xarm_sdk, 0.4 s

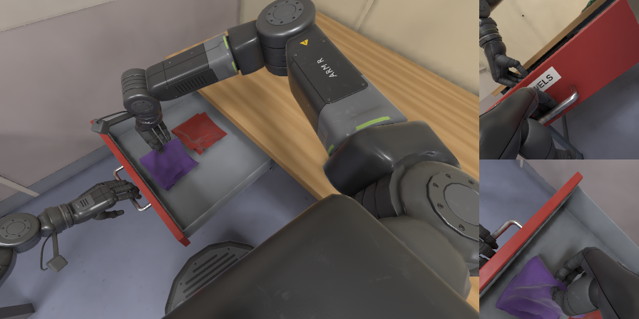R 495 -58 750, -41 -9 -91, 89 18 -42, 0, tips 17 43 122, 20 58 126, 4 57 124, -12 52 122, -27 54 109. L 425 93 672, 6 -42 -91, -13 90 -42, 56, tips 15 -11 124, 21 -82 126, 4 -82 125, -13 -83 122, -28 -85 109. Base. Head -34 54. Camera 111 -40 1281, 38 -33 -87, -56 -83 7
right.set_servo_cartesian([495.3, -57.8, 749.9, -155.2, 0.4, 101.9])
right.set_gripper_position(0)
right.move_thumb(16.8, 43.1, 121.7)
right.move_index(20.5, 58.4, 125.6)
right.move_middle(4.2, 56.6, 124.4)
right.move_ring(-12.5, 51.7, 121.9)
right.move_little(-27.4, 54.4, 109.0)
left.set_servo_cartesian([424.6, 93.3, 672.1, -155.1, 0.0, -172.0])
left.set_gripper_position(497)
left.move_thumb(14.6, -11.0, 124.4)
left.move_index(20.9, -82.1, 125.6)
left.move_middle(4.2, -82.2, 125.1)
left.move_ring(-12.9, -82.6, 121.9)
left.move_little(-27.9, -85.4, 108.9)
base.move(0.0, 0.0, 0.0)
head.move(-34.4, 54.4)

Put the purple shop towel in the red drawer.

right.set_servo_cartesian([532.6, -52.5, 723.8, -153.5, 0.3, 101.4])
right.move_thumb(17.9, 57.5, 115.4)
right.move_index(19.9, 44.8, 120.5)
right.move_middle(4.7, 52.5, 122.5)
right.move_ring(-12.5, 51.6, 121.9)
right.move_little(-27.3, 54.4, 109.0)
left.set_servo_cartesian([424.6, 93.3, 672.0, -155.1, 0.0, -171.9])
left.set_gripper_position(499)
left.move_thumb(14.7, -10.9, 124.4)
left.move_index(20.9, -82.0, 125.6)
left.move_middle(4.2, -82.3, 125.1)
left.move_ring(-12.9, -81.9, 122.0)
left.move_little(-27.3, -84.3, 108.6)
